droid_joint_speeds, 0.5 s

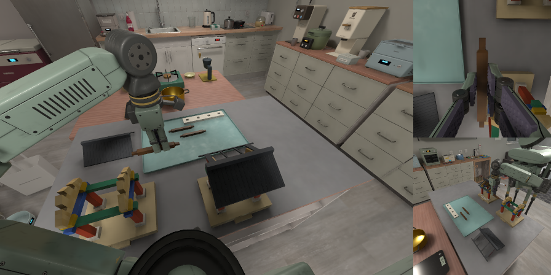R joints -69 108 59 122 58 104 28, 564 16 1014, 1 0 -100, -100 0 -1, 13. Torso joints 604. Base. Camera 234 -25 1337, 68 -21 -70, -30 -95 0

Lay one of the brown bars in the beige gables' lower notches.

[-0.75, 0.06, -0.32, 0.03, -0.25, 0.16, 0.57, 0.94, -0.002, 0.000, 0.000, 0.000]
